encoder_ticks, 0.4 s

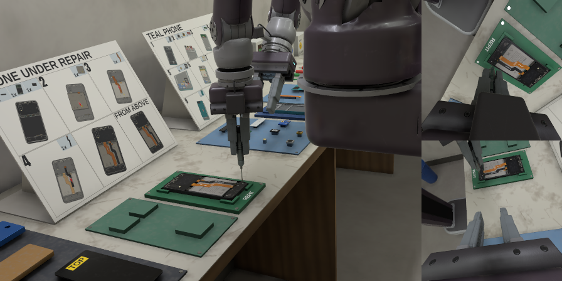R joints 31 40 30 96 48 50 15, 371 -228 118, 0 67 -75, 100 1 1, 32. L joints -42 38 28 95 -1 19 156, 344 -61 88, 0 1 -100, 92 40 1, 12. Torso joints 799. Base. Camera -75 730 428, 49 -80 -34, -87 -49 -9
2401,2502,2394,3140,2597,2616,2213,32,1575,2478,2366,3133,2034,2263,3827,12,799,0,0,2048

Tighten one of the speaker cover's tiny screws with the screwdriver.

2401,2501,2393,3141,2597,2616,2213,32,1575,2474,2373,3136,2045,2255,3241,0,798,0,0,2048
